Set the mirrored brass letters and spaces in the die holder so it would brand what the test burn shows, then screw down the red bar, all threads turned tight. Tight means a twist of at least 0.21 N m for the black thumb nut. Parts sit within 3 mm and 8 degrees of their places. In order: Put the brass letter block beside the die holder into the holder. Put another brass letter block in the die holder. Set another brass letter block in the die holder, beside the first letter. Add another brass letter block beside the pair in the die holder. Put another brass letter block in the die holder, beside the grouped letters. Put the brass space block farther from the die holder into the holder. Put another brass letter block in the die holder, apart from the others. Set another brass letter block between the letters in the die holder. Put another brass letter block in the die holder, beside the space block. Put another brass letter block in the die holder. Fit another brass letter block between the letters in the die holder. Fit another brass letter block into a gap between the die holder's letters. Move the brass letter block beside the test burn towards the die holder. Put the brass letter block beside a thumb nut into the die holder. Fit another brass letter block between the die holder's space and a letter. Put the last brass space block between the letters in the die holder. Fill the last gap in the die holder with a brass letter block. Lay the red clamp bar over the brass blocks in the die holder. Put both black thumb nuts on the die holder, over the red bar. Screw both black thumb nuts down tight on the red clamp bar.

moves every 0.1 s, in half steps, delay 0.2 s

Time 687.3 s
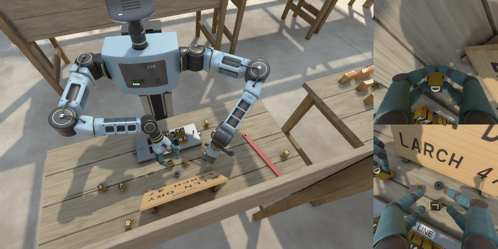C557 R479714336536585462428500431041t519471631i519529631m481529631r481471631e385646347 L527725347484599507463501407006t519513629i519491627m481480631r481520631e572639404

hold
hold
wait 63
R498504501 L498498501498500501500
R497512502 L498500501
R497524502 L498504501500500503500
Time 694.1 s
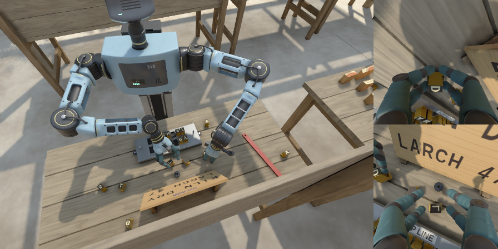C557 R479715336537584460427500432041t519471631i519529631m481529631r481471631e386648347 L526725348484598507463500407006t519513629i519491627m481480631r481520631e572639403

R497532502 L498504501
R497540502 L497506502
R497540502t500506500i500494500m500494500r500506500 L498506501
R498534504t500512500i500488500m500488500r500512500 L500508503
R498524504t500512500i500488500r500512500 L500508503r500489496
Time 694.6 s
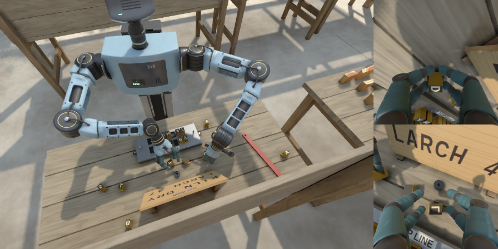C557 R479721336537584460427500432041t519471631i519528631m481529631r481471631e386651347 L526726347483598507463500407006t519513629i519491627m481480631r481520631e572639404

Rt500501500i500497500m500498500r500502500 L498508501t500503501i500496502m500507498r500493498
R497504502499500498500t500502499i500495498m500495498r500505498 L497506502t500509502i500489503m500500499r500500499
Rt500504498i500491496m500490496r500510496 Lt500512502i500485503m500495500r500506500
R497496502t500507498i500489496m500488496r500512496 L497498502t500510501i500487502m500494500r500506500
R497484502i500492497 L500484503t500506501m500494501r500506501
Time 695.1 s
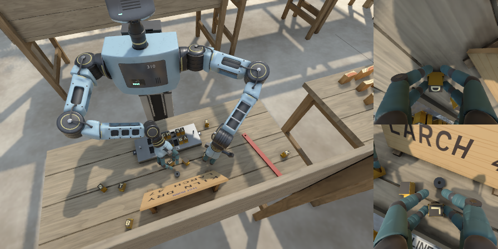C557 R479726336537584460427500432020t519481631i519517630m481520631r481479631e387654348 L527729347483598506463500407017t519518630i519485629m481479631r481521631e571640403

R498466501t500502499 L500468503499500498500i500496501m500497500r500503500
R498438501i500499499 L498450501494500489500m500499500r500501500
R497418502 L497440502490500475500t500503500i500496501m500497500r500503500
R494412505500506500500 L489446506482500448500e487468474
R487422510500516500500i500501500 L483460508475500428500i500497500e474462444
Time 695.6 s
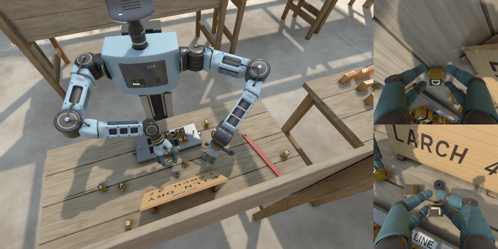C557 R479719336537584460427500432005t519487629i519508627m481520630r481480631e386652348 L527723347486599505463499407036t519526631i519474631m481474631r481526631e572639405

R476448521500540500500 L481474505473500430500
R462474532500564500500 L486482501477500447500
R449492548500588500500 L491490502487500470500
R440498557500606503500 L497496502
R434498565500616503500e576512504
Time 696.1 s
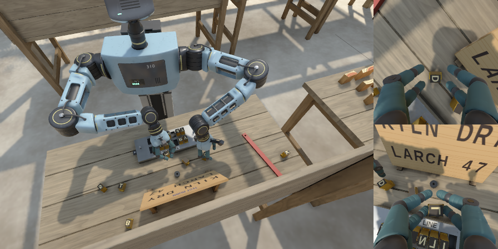C557 R475707339529584454415500447006t519487628i519509627m481520630r481480631e386646347 L525716348526596490463500407042t519529631i519471631m481471631r481529631e567633395

R431498567500622503500e584478503
R427498569498622501500e578444502
R427498569498624501500e571430506 Le499502498
R427498569500622503500e555428508 Le499502498
R431498567500618503500e537432509
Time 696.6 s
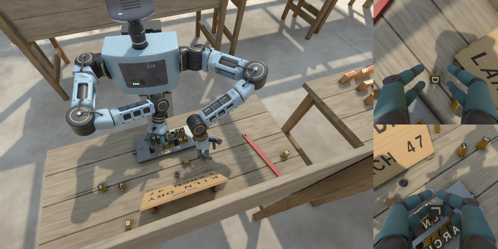C557 R459707353481584450407501536006t519487628i519509627m481520630r481480631e401646347 L525716348531594488463500407042t519529631i519471631m481471631r481529631e566633393

R440496560500604503500e522438508
R451498551500586503500e511448507
R467504536501560502500e508462507
R480516523501536502500e505480503
R490532510502518499500
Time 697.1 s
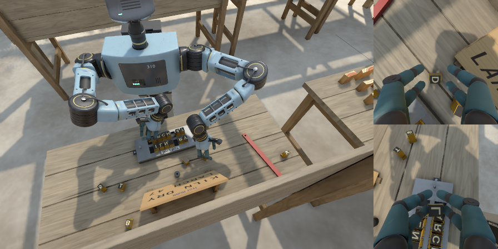C557 R446707365452584474453500588006t519487628i519509627m481520630r481480631e409632349 L525716348531594488463500407042t519529631i519471631m481471631r481529631e566633393

R497544505
R497542502
R497530502
R497516502
hold
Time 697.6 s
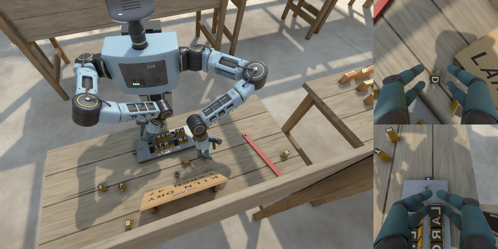C557 R443714368448584483468500595006t519487628i519509627m481520630r481480631e411632350 L525716348531594488463500407042t519529631i519471631m481471631r481529631e566633393

hold
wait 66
R498500501 L498504501499500498500
R497504502500500497500 L498510501
R497506502 L500524503
R497510502500500497500 L500534503
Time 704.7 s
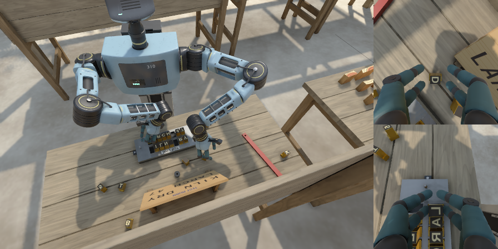C557 R443716368449584483468500595006t519487628i519509627m481520630r481480631e411633350 L525716348532594488463500407042t519529631i519471631m481471631r481529631e566633393

R497512502 L500540500
R498514501 L498540501t500494500i500506500m500506500r500494500
R498514501 L498532501t500488500i500512500m500512500r500488500
R498514501 L497524502t500488500i500512500m500512500r500488500
R500512503t500497501i500504502m500493498r500507498 Lt500498499i500503499m500502499r500498499
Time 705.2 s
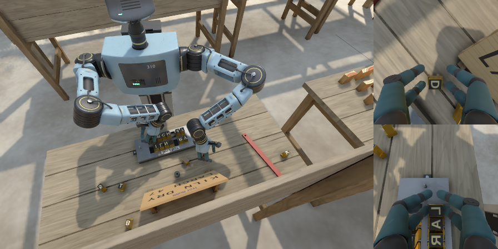C557 R443719368449585483468500595006t519487628i519509627m481520630r481480631e411634349 L526724348532594488463500407036t519526631i519473631m481474631r481526631e565636391

R498510501t500491502i500511504m500501500r500499500 Lt500498499i500505498m500506498r500495498
R497506502t500488503i500516504m500506501r500494501 Lt500496498i500509497m500511496r500490496
R497500502 L500498503t500493498i500510496m500513496r500487496
R497486502m500505500r500495500 L500484503t500495498r500488496
R498466501t500498500 L498466501t500498499
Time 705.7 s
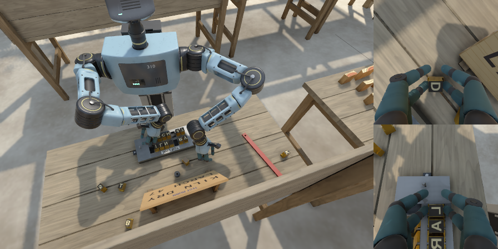C557 R443721368450585483468500595027t519477631i519520630m481523631r481477631e412636350 L526726348532594487463500407014t519516630i519486629m481480631r481520630e564637390

R498438501i500502500m500501500r500499500 L497438502i500501500
R496414501500500497500 L497416502
R475404494505500486500 L495412504499504498500
R451410483509500473500t500497500i500503500m500503500r500497500 L494422502499512498500
R417442466516500455500i500503500 L488448501502528499500
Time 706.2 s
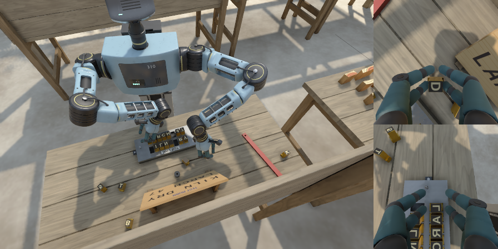C557 R443710368451585483468500595035t519474631i519526631m481526631r481474631e409631349 L526716348532594487463500407006t519513628i519490627m481480630r481520630e566634393

R393478454522500440500 L478472502502548499500
R387510453524500436500 L468488505500572500500
R400526459522500440500 L459496509500592500500
R433526476512502460500 L453498514500608500500e517500535
R467518490504502479500 L448498518500616500500e518500536
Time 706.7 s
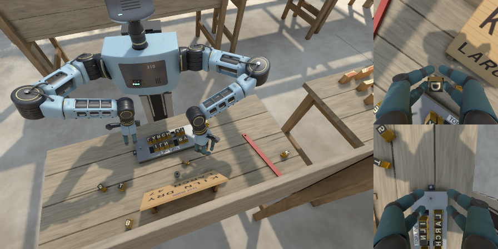C557 R426703359486599496467499594041t519471631i519528631m481529631r481471631e366625353 L522708348526594478435500424006t519513628i519490627m481480630r481520630e569631398

L443498522500620500500e516514536
L442500523501620502500
L438500525501620502500
L433498527501622502500
R497500502500500500500 L433496532498622501500
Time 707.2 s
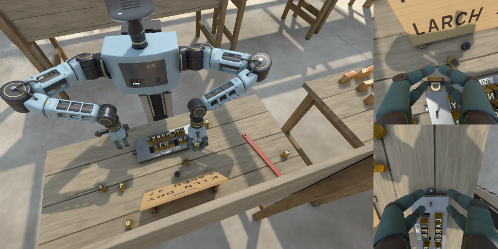C557 R420706357500600500468500595041t519471631i519529631m481529631r481471631e346630363 L509708351500594466400500500006t519513628i519490627m481480630r481520630e572633405

L435496533498620501500e498492497
R498500501 L437498534498612501500e494484482
L440498534501600502500
L442498533501580502500
L445498530501558502500
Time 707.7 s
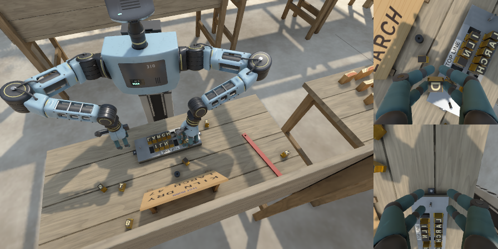C557 R420706357500600500468500595041t519471631i519529631m481529631r481471631e346631363 L495707358474594478437501577006t519513628i519490627m481480630r481520630e573633407

L447498529501536502500
L453498527500518500500
L459498522500508500500
L466498519
L475498514
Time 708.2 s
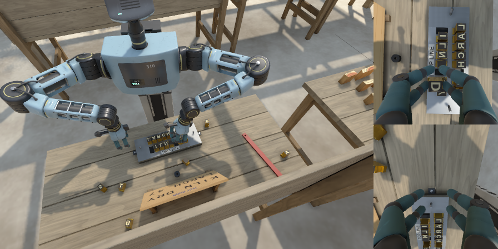C557 R420706357500600500468500595041t519471631i519529631m481529631r481471631e346630363 L483707364468594488467500594006t519513628i519490627m481480630r481520630e569631398

L483500511
L491508507
L495520507
L498536504
L500546503
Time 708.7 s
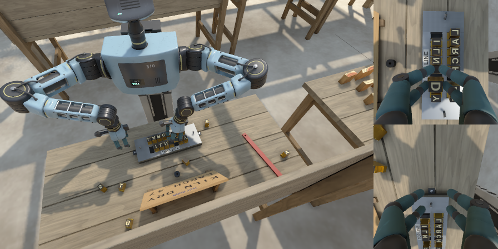C557 R420706357500600500468500595041t519471631i519529631m481529631r481471631e346630363 L479708366467594489468500595006t519513628i519490627m481480630r481520630e566631393

L501540502
L500524503
L500510503
hold
hold
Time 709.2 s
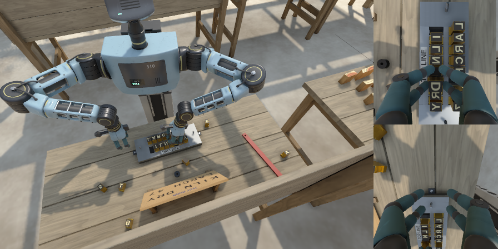C557 R420706357500600500468500595041t519471631i519529631m481529631r481471631e346630363 L479716366467594489468500595006t519513628i519490627m481480630r481520630e565635391

hold
hold
hold
R501500502
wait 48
L501500504
L502502503
L502506503e499498498
L502510503e496496495
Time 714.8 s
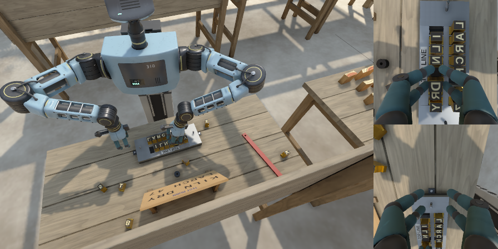C557 R420706357500600500468500595041t519471631i519529631m481529631r481471631e347631363 L479717366467594489468500595006t519513628i519490627m481480630r481520630e565635391

L500512503e498498494
L500514503
L500514503
L500516503m500511496
L500514503t500503501i500496501m500507498r500493498
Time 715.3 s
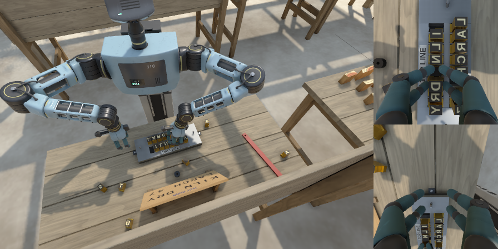C557 R420706357500600500468500595041t519471631i519529631m481529631r481471631e347631363 L479719366467594489468500595006t519513628i519490627m481480630r481520630e564635390

L500512503t500509502i500489503m500499500r500500499e503514500
Lt500512502i500485503m500494500r500505500e505512503
R500496503 L500500503t500510502i500487503m500494501r500506501
R501488502500498500500 L500484503r500506501e507506509
R504478502500496500500 L500466503r500503501e508496514
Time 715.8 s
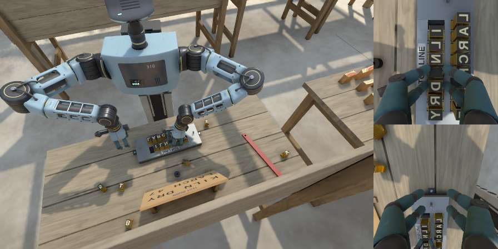C557 R420706357500600500468500595041t519471631i519529631m481529631r481471631e347631363 L479722366467594489468500595026t519522630i519480630m481477631r481522630e564638390

R508478501500490503500 L498440501m500499500r500501500e515480519
R516484500498480504500 L501422502e510466520
R529492498497466505500 L506418501
R539496495497450505500 L513426500t500503500i500496500m500497500r500503500
R553500494495432509500 L533452497
